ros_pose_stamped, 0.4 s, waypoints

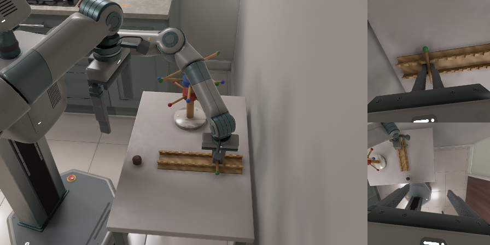R 499 -157 482, 0 0 -100, 0 -100 0, 128. L 720 145 27, -6 24 -97, -97 -22 0, 16. Base. Camera 861 -749 1082, -22 69 -69, 95 30 0
right_pose: {position: {x: 0.4987, y: -0.1566, z: 0.4823}, orientation: {x: -1.000, y: 0.000, z: 0.001, w: 0.000}}
right_gripper: {position: 0.1280}
left_pose: {position: {x: 0.7201, y: 0.1445, z: 0.0270}, orientation: {x: -0.776, y: 0.618, z: 0.099, w: 0.078}}
left_gripper: {position: 0.0162}
base: {forward: 0.0000, left: 0.0000, turn_left: 0.000}

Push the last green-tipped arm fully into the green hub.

right_pose: {position: {x: 0.4983, y: -0.1568, z: 0.4824}, orientation: {x: -1.000, y: 0.000, z: 0.001, w: 0.000}}
left_pose: {position: {x: 0.7196, y: 0.1441, z: 0.0268}, orientation: {x: -0.775, y: 0.619, z: 0.098, w: 0.079}}
left_gripper: {position: 0.0002}
base: {forward: 0.0000, left: 0.0001, turn_left: 0.000}
